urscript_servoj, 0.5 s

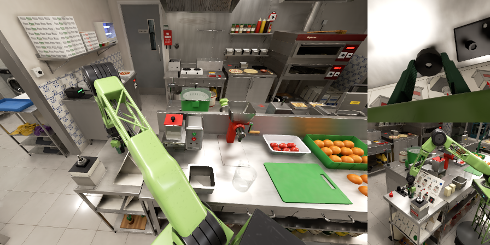R joints 5 56 100 1 24 -43, 885 -74 23, 0 1 -100, 61 -79 0, 47. Torso joints 816. Camera 0 131 871, 55 -58 -60, -73 -69 0
servoj([0.0916, 0.9732, 1.7458, 0.0153, 0.4215, -0.7585])
rq_move(139)
set_torso([0.816])

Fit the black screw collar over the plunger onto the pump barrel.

servoj([0.0641, 0.8233, 1.7629, 0.0115, 0.5536, -0.7272])
rq_move(160)
